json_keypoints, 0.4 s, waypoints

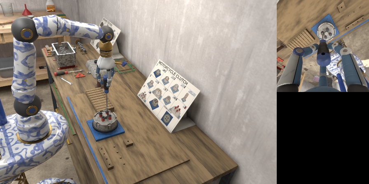R 434 -43 308, 0 -1 -100, -95 -30 0, 28, tips 0 -21 149, 20 11 150, -18 11 150. Base. Camera -36 -923 919, 51 66 -56, 82 -57 7
{"arm": {"points": [433.9, -42.0, 428.5, 457.0, -35.9, 308.5, 411.2, -50.4, 308.5], "thumb": [0.0, -21.4, 148.6], "index": [20.5, 10.6, 149.8], "middle": [-18.4, 11.4, 149.6]}, "base": [0.0, 0.0, 0.000]}

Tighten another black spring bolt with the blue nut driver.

{"arm": {"points": [433.9, -42.1, 441.3, 449.9, -38.0, 321.2, 418.4, -48.4, 321.3], "thumb": [0.0, -19.3, 148.3], "index": [14.4, 9.3, 148.3], "middle": [-12.8, 8.8, 148.0]}, "base": [-0.1, 0.0, 0.000]}
